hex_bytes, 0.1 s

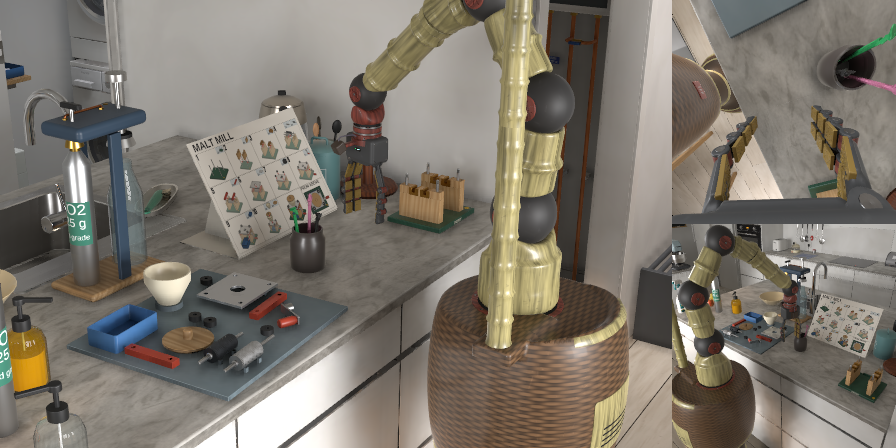R 68 826 2199, -1 100 1, -64 -1 77, 82. Base. Camera 990, 0 36 93, 100 0 0

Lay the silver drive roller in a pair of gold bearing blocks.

9367B48368107EF677610800800800
